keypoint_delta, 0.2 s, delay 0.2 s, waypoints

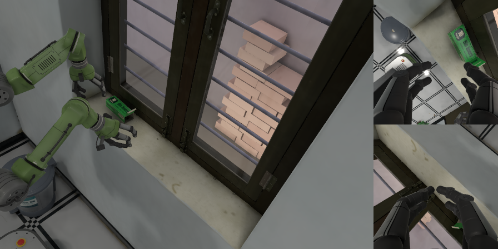R -91 932 786, 63 74 21, -77 61 17, 3, tips 18 -9 147, 18 10 147, -18 28 147, -18 -28 147. L -284 899 999, 11 99 6, 98 -12 18, 64, tips 18 64 146, 18 -16 146, -18 -16 146, -18 64 146. Camera 1069, 11 71 69, 99 -15 0

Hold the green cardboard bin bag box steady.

R465546518519457540531458534t500500500i500500500m500501500r500499500 L528535521493496530518502488t500500500i500500500m500500500
